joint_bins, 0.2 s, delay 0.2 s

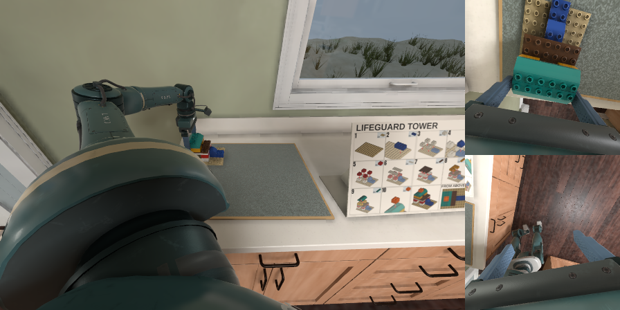R joints -16 143 44 84 -39 106 -150, 384 -272 466, 0 0 -100, 0 -100 0, 110. L joints 55 99 -70 68 -80 79 -67, 269 710 91, -1 1 -100, -58 -82 0, 104. Torso joints 456. Base. Head 57 37. Camera 76 73 498, 43 67 -60, 84 -54 0

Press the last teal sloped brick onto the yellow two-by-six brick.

128 128 128 128 128 128 128 255 130 130 135 129 125 136 129 241 128 128 128 128 128 128
